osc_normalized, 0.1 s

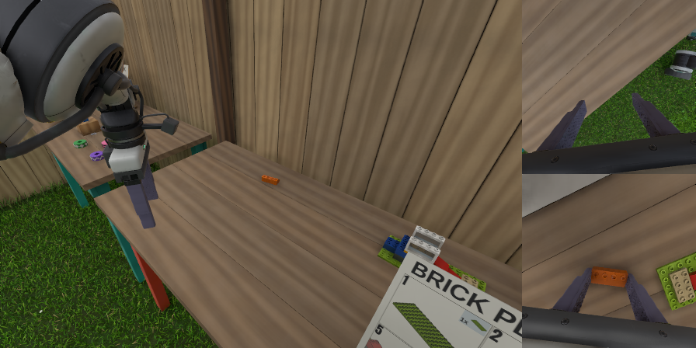R 411 -489 19, 0 0 -100, 94 34 0, 62. L 550 306 178, 0 0 -100, -93 -38 0, 86. Base. Camera 158 10 553, 83 9 -56, 11 -99 0

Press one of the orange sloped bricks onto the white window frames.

[0.000, 0.000, 0.034, 0.000, 0.000, 0.000, 0.18, 0.000, 0.000, 0.000, 0.000, 0.000, 0.000, -0.35, 0.000, 0.000, 0.000]
